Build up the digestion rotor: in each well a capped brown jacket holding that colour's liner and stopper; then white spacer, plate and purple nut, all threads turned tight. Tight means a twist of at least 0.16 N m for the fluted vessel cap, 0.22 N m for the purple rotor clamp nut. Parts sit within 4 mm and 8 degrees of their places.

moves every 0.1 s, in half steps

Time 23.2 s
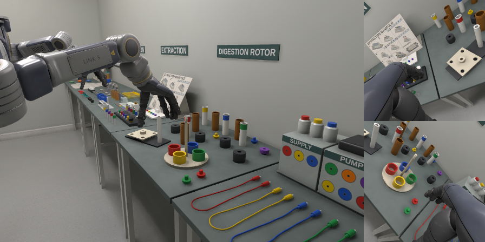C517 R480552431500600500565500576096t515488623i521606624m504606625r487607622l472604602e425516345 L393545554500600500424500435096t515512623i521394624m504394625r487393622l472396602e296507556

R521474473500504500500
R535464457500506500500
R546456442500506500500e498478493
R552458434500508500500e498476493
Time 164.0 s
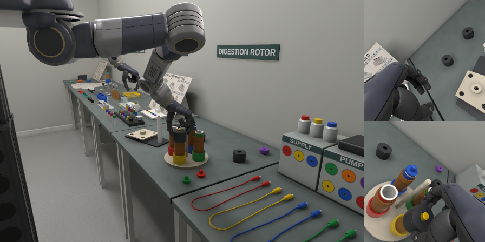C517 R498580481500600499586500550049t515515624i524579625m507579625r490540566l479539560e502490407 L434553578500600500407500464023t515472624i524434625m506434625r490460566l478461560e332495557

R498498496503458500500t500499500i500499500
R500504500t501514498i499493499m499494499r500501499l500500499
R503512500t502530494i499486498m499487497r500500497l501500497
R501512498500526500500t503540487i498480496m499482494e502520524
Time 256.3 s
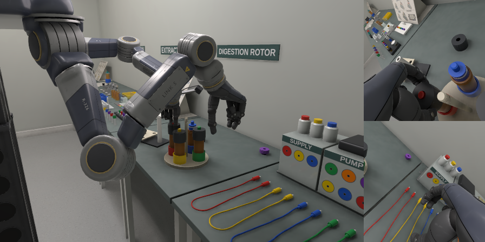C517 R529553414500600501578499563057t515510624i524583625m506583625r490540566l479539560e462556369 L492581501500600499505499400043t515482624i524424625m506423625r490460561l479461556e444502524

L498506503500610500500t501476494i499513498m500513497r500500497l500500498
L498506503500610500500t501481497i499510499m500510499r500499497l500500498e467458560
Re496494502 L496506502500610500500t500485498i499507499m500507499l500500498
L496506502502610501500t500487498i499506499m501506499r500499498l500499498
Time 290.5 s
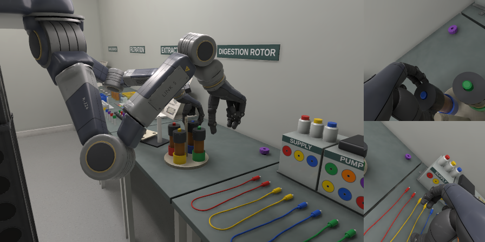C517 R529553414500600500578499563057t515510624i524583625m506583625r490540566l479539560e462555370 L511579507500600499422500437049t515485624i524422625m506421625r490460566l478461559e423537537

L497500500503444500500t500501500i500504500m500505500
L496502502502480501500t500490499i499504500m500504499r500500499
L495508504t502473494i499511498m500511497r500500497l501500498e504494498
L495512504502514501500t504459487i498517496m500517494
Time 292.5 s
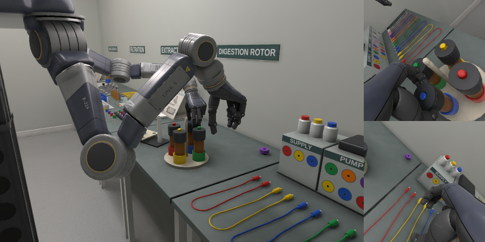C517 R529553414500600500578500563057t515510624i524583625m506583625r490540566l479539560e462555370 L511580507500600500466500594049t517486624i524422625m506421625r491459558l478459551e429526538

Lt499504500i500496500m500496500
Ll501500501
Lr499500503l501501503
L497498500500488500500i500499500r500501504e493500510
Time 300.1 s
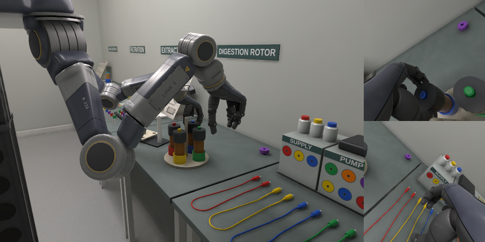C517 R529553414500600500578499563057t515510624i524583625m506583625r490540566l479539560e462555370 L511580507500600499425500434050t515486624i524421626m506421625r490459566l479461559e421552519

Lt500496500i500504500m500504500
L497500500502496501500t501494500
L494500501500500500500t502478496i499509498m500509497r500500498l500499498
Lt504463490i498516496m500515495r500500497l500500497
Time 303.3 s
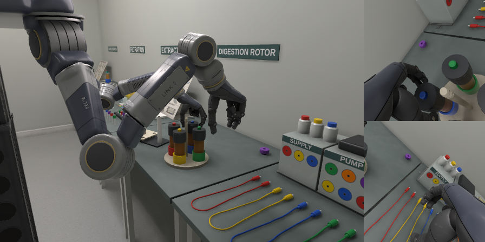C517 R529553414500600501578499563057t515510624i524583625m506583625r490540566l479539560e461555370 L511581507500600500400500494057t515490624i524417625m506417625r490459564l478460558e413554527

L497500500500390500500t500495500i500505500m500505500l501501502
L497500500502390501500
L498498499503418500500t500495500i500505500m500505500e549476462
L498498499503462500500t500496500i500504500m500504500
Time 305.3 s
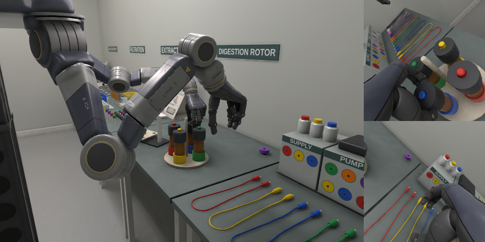C517 R529553414500600501578500563057t515510624i524583625m506583625r490540566l479539560e461555370 L511582507500600500466500594047t516485625i524423625m506423625r490459558l479460552e429535530

L496494502500496500500t500503500i500497500m500497500
L497496500502466501500t500504500i500496500m500496500
L496500499502428501500i500496500m500496500r500500503l500500502
L496500499500406500500i500497500m500497500r500500504
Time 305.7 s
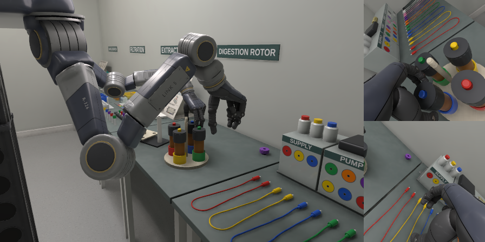C517 R529553414500600501578499563057t515510624i524583625m506583625r490540566l479539560e461555370 L511581507499600501442499582055t515489625i524418625m506419625r490460559l478460553e423541532

L497496498498398499500i500499500r500501503l500500504e443566489
L497496498498396499500r500500502
L498498499500396500500r500500502l500500503
L500498500500394500500t500499500r500500502
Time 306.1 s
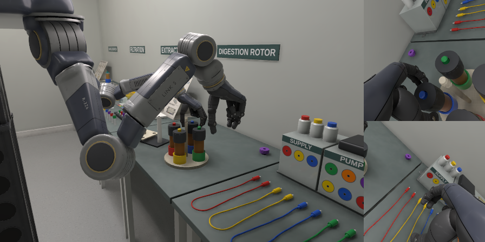C517 R529553414500600501578499563057t515510624i524583625m506583625r490540566l479539560e462555370 L511581507499600500400499508057t515490624i524417625m506417625r490460563l478460558e413553529

L498500499501392498500r500500502l501500502
L497500500503390500500t500495500i500505500m500505500r500499502
L497498500502390501500
L498498499500410500500t499495500i500505500m500505500
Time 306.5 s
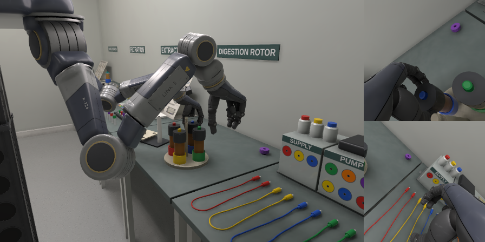C517 R529553414500600500578499563057t515510624i524583625m506583625r490540566l479539560e462555370 L511581507501600499424500435049t515486625i524422625m506422625r490460565l479460559e419554518

L498498499502452501500t500496500i500504500m500504500
L497502500502486501500t500496500i499502500m500502500
L496510502t503480497i499509499m500509498r500500498l500500498
L496514502500522500500t504465490i498516497m499516495r500500497
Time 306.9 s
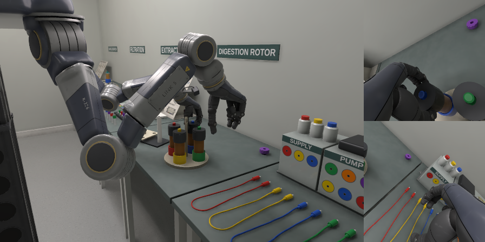C517 R529553414500600500578499563057t515510624i524583625m506583625r490540566l479539560e462555370 L511581507501600500432501427045t514484624i524424625m506424625r490460564l479460558e422553515

L497512500500564503500t505461488i498518496m499518494l500500497
L497512500500598503500t503467490i498516496m499515495r500500497e454516548
L496512502499610502500t502472493i499515497m500513496r500500497l501499498e457508553
L496512502499610502500t502477495i499511498m500510498l501499498
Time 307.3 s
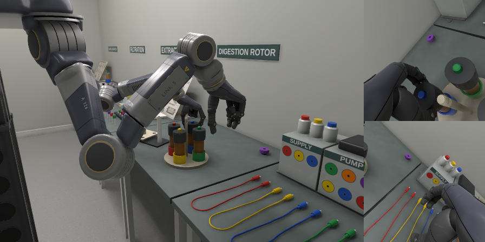C517 R529553414500600501578499563057t515510624i524583625m506583625r490540566l479539560e462555370 L511582507500600500401500488044t515484624i523424625m506425624r491460561l479460555e414555524

L497510500499608502500t501481497i500509499m501507499r499500497l500499498
L497510500500608500500t500486498i500506500m501505500l500500498
L497510500500608500500t499487498m500504499r500499497l500500498
L494510501499606502500t499488498i499506499m500504499r500499498l500499498
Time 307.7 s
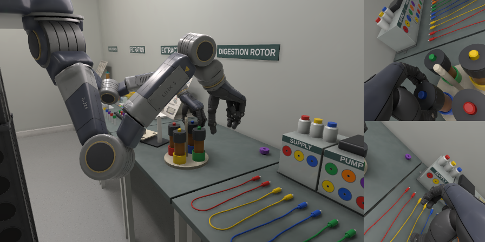C517 R529553414500600501578499563057t515510624i524583625m506583625r490540566l479539560e462555370 L511582507500600501422499562045t516484624i524423625m506424624r490459558l479459553e417549531

L494510501499602502500t499485498i499507499m500506499
L496508502499594502500t500486498m500506499r500499499
L497500500497562500500t500495500i500503500m500502500r500500501l500501500
L496494499t500501500i500499500m500499500l500501501
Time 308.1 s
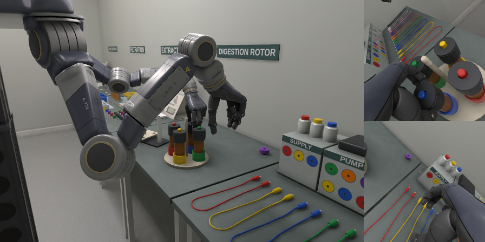C517 R529553414500600501578500563057t515510624i524583625m506583625r490540566l479539560e462555370 L512582507500600500465500594046t516485624i524423625m506424625r490459557l478459552e429536530

L494494501500506500500t500502500i500498500m500498500
Lt500503500i500497500m500497500
Lt500504500i500496500m500496500
Lm500496500r500500502l501501502
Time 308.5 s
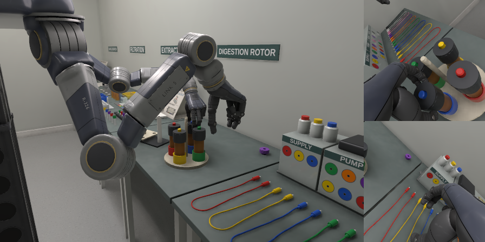C517 R529553414500600500578499563057t515510624i524583625m506583625r490540566l479539560e462555370 L511581507500600500466500594053t516488624i524419625m506420625r490459558l478459553e430535530

Lr500502503l501501504
L497498500t499501500i500499500r500501506l500500503
L497498500500482500500m500499501l500500503
L496500502500444500500
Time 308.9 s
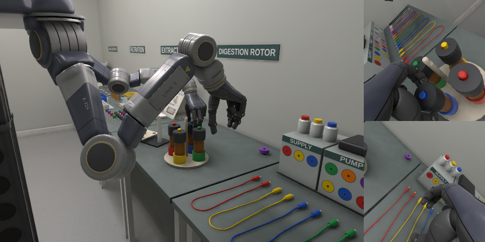C517 R529553414500600501578500563057t515510624i524583625m506583625r490540566l479539560e462555370 L511581507499600500456499590057t515490624i524417625m506417625r490460564l478460557e429537530

L496500502500416500500r500500502l500500502
L496498499501404498500r500500502e437558507
L497496500501400498500l500500501
L498498499498400499500l501501501
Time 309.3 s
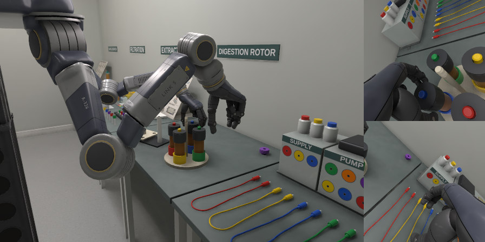C517 R529553414500600500578499563057t515510624i524583625m506583625r490540566l479539560e462555370 L511581507500600501412499547058t515490624i524417625m506417625r490460566l478460559e415549532

L498498499498400499500
L498498499500398500500
L498500499502392501500t500498500i500502500m500502500
L498500499502390501500t500494500i500505500m500505500
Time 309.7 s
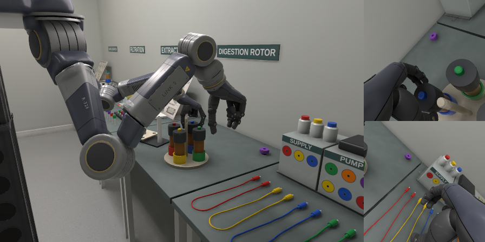C517 R529553414500600500578500563057t515510624i524583625m506583625r490540566l479539560e462555370 L511581507500600499407500462056t515489624i524418625m506418625r490460566l479461559e415555524

L499498502500390500500i500505500m500505500e553478453
L497498500501422498500t500495500i500505500m500505500
L496498502503466500500t500501500i500504500m500504500
L496504502t501489499i499505500m500505499r500499499
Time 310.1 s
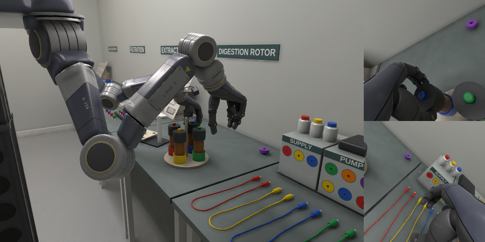C517 R529553414500600501578499563057t515510624i524583625m506583625r490540566l479539560e461555370 L511581507501600500433501426048t514486624i524423625m506423626r490460566l479461559e422552517

L496512502500500503500t503473494i499511498m500511496r500500497l500500498
L497514500500532503500t505459487i498517496m500516494
L497512500499578502500t505463489i498516496m500515495r500500497l501500497
L496510502499602502500t504466491i498517497m500516496r500500497
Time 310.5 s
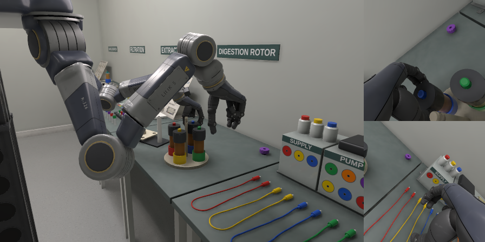C517 R528553414500600501578499563057t515510624i524583625m506583625r490540566l479539560e461555370 L511582507500600500411500454043t515483624i524424625m506424624r490460563l479461557e418554520

L496510502499606502500t503471493i499516497m500514497r500500497l501499498e463506549
L497510500499606502500t502476495i499513498m500511498r500500497l500500498e479490547
L497510500500604500500t501481497i499510499m500508499r500500497l500500498e494480541
L497510500500602500500t500488498i499506499m500505499l500500498
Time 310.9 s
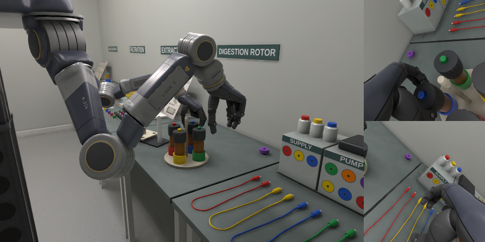C517 R529553414500600501578499563057t515510624i524583625m506583625r490540566l479539560e462555370 L511582507500600500404500529044t515484624i524424625m506425625r491460559l479461554e413552530

L496510502499602502500t500490499i499505500m500504500r500499497l500499498
L496510502499602502500l500499498
L496510502499600502500t500485498i499508499m500506499r499499499
L496508502499594502500r499499500
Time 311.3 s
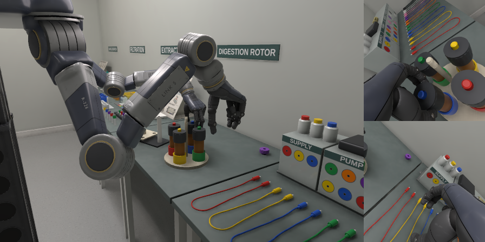C517 R529553414500600501578499563057t515510624i524583625m506583625r490540566l479539560e462555370 L512582507500600500449499586045t516484624i524423625m506424625r490459557l479460552e423541532

L494500501498562499500t500494500i500503500m500503500r500499500
L494494501498524499500t500501500i500499500m500499500r501500500l500500501
L496494502t500502500i500498500m500498500
L494496501500496500500t500503500i500497500m500497500r500501500
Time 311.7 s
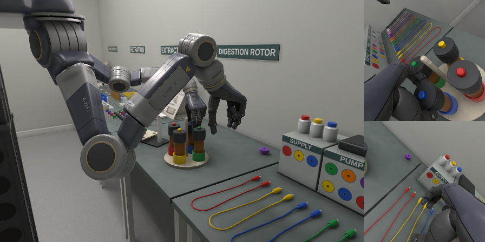C517 R529553414500600500578500563057t515510624i524583625m506583625r490540566l479539560e462555370 L511582507500600500465500594049t516486624i524421626m506422625r491459557l478460553e430535530

L494498501500464500500t500504500i500496500m500496500
L497498500502428501500i500496500m500495500r499500503l500500502
L497498500500408500500r500500504
L497498498498400499500l501502503e443564489
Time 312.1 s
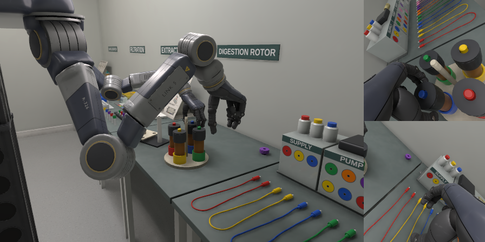C517 R529553414500600501578499563057t515510624i524583625m506583625r490540566l479539560e462555370 L511582507499600500422499562057t516489624i524417626m506417625r490460561l478460554e420545533

L497498498498396499500r500499504l501502503
L498496499501394498500t499500500r499500504l501501503
L498498499500394500500r499500503l500500502
L498500499500392500500r500500502l500500502
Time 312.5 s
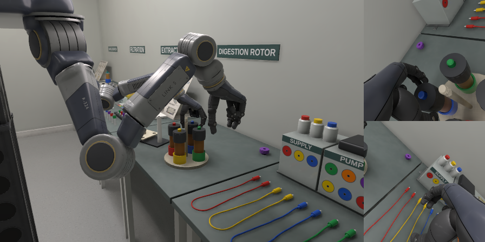C517 R529553414500600501578499563057t515510624i524583625m506583625r490540566l479539560e462555370 L511581507500600499401500488057t515490624i524417626m506417625r490460565l479461558e413554527

L499500502502390501500t500495500i500505500m500505500r500500502l500500502
L499498502502390501500
L497498500502410501500t500495500i500505500m500505500
L497498498503452500500t500496500i500505500m500505500
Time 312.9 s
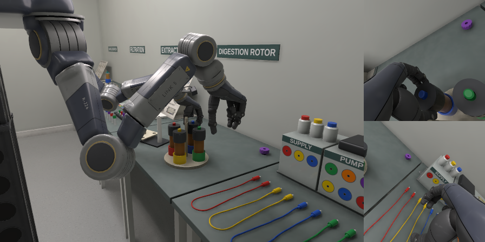C517 R529553414500600501578499563057t515510624i524583625m506583625r490540566l479539560e462555370 L511581507500600500432500427048t514486624i524422626m506422625r490460566l479461560e421553516

L497498500t501496500i500503500m500502500
Lt503480496i499510498m500509497r500500498l500499498
Lt504464490i498516496m499515494r500500497l501500497
Lt504460487i498520495m499518494r500500497l501500497
